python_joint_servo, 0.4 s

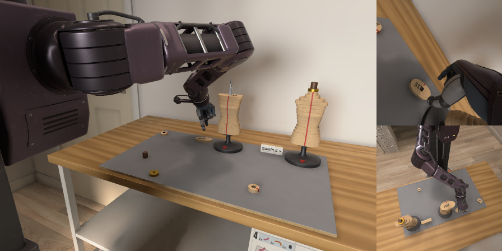R joints 97 29 -124 82 57 -46 65, 626 -140 75, 3 -17 -98, 99 13 0, 29, tips 13 11 104, 13 68 105, 5 37 62, -8 34 55, -18 33 50. Torso joints 662. Base. Camera -207 -421 360, 87 37 -31, 39 -92 -1
arm.servo_j([1.697, 0.501, -2.157, 1.439, 0.994, -0.805, 1.143])
arm.gripper.move(0.029)
arm.move_thumb(0.013, 0.011, 0.104)
arm.move_index(0.013, 0.068, 0.105)
arm.move_middle(0.005, 0.037, 0.062)
arm.move_ring(-0.008, 0.034, 0.055)
arm.move_little(-0.018, 0.033, 0.050)
torso.move(0.662)
base.move(0.000, 0.000, 0.000)

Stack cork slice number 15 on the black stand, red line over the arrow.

arm.servo_j([1.679, 0.493, -2.154, 1.426, 0.985, -0.801, 1.149])
arm.move_ring(-0.008, 0.034, 0.056)
